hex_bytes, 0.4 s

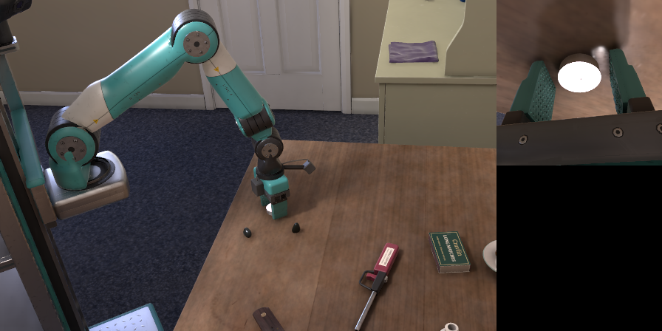R -32 893 1174, 0 100 0, 41 0 -91, 55. Camera 1659, -6 54 84, 99 11 0

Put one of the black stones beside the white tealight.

81F9655E48008008006B6
